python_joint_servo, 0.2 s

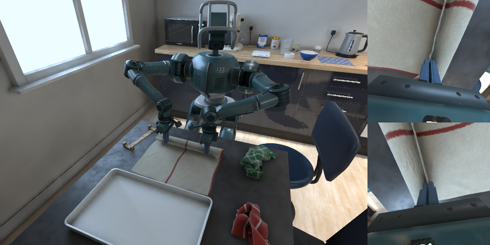R joints 102 31 -116 102 -83 69 -23, 448 -122 41, 0 0 -100, 100 0 0, 3. L joints 99 30 -110 101 -86 73 -20, 448 103 43, 0 0 -100, -100 0 0, 2. Torso joints 273. Base. Camera 1214 293 705, -78 -32 -54, -38 92 0
right.servo_j([1.789, 0.544, -2.021, 1.782, -1.451, 1.205, -0.396])
right.gripper.move(0.003)
left.servo_j([1.719, 0.517, -1.924, 1.762, -1.496, 1.269, -0.355])
left.gripper.move(0.002)
torso.move(0.273)
base.move(0.000, 0.000, 0.000)

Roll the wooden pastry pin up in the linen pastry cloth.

right.servo_j([1.778, 0.537, -2.024, 1.764, -1.457, 1.201, -0.405])
right.gripper.move(0.012)
left.servo_j([1.708, 0.510, -1.927, 1.742, -1.499, 1.264, -0.367])
left.gripper.move(0.011)
